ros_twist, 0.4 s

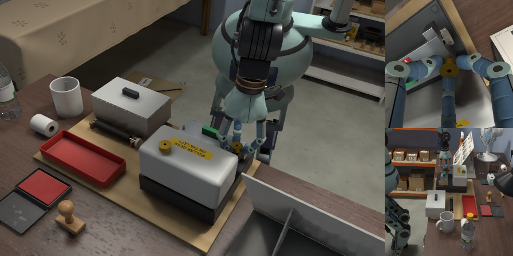R 424 24 119, 9 -1 -100, 96 28 8, 21, tips 0 -18 146, 16 10 146, -17 9 147. Base. Camera 997 74 648, -73 -20 -65, -30 95 5

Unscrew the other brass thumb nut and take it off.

twist: {linear: {x: -0.001, y: -0.002, z: 0.002}, angular: {x: -0.21, y: 0.02, z: 2.21}}
gripper: {position: 0.006}
thumb: {thumb_x: 0.000, thumb_y: 0.000, thumb_z: 0.000}
index: {index_x: 0.000, index_y: 0.000, index_z: 0.000}
middle: {middle_x: 0.000, middle_y: 0.000, middle_z: 0.000}
cmd_vel: {linear: {x: 0.000, y: 0.000}, angular: {z: 0.000}}
